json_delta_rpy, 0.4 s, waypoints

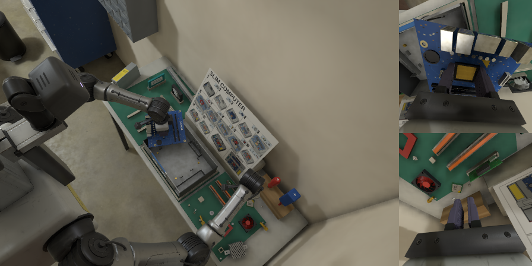R 605 -369 118, 13 -7 -99, 49 87 0, 12. L 505 85 138, 4 -3 -100, 52 85 -1, 43. Base. Camera 192 -389 1254, 34 28 -90, 75 -66 8

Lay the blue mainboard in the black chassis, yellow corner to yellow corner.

{"right": {"position": {"x": 0.6, "y": -0.4, "z": 0.4}}, "left": {"position": {"x": -15.7, "y": -77.0, "z": 15.6}, "rotation": {"roll": 1.1, "pitch": 1.8, "yaw": 18.3}, "grip": 0.36}}
